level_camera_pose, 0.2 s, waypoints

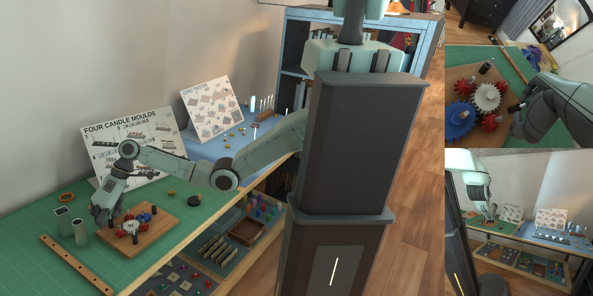R -373 779 881, -19 98 4, -37 -4 -93, 13, tips 22 33 128, 23 79 130, 8 52 86, -14 49 78. Base. Camera 821, 1 47 88, 100 -3 0
R407695470481598504463496407013t500500500i500500500m500500500r500500500 B500500500

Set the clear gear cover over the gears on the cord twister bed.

R410687473482598505463498407013i500499500m500500503r500500501
